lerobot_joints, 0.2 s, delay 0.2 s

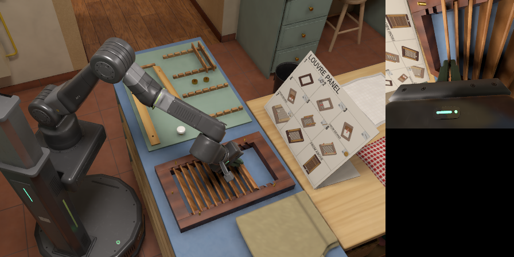R joints 95 53 59 41 48 23, 61 -710 942, 45 -46 -76, -47 60 -64, 5. Torso joints 451. Base. Camera -695 -747 2001, 62 17 -76, 27 -96 0
{"j1.pos": 94.8, "j2.pos": 52.5, "j3.pos": 59.0, "j4.pos": 41.3, "j5.pos": 47.7, "j6.pos": 22.6, "grip.pos": 4, "t1.pos": 451.5, "forward.pos": 0.0, "left.pos": 0.0, "turn_left.pos": 0.0}

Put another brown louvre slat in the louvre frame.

{"j1.pos": 93.7, "j2.pos": 52.8, "j3.pos": 59.9, "j4.pos": 40.5, "j5.pos": 44.0, "j6.pos": 23.3, "grip.pos": 0, "t1.pos": 451.4, "forward.pos": 0.0, "left.pos": 0.0, "turn_left.pos": 0.0}
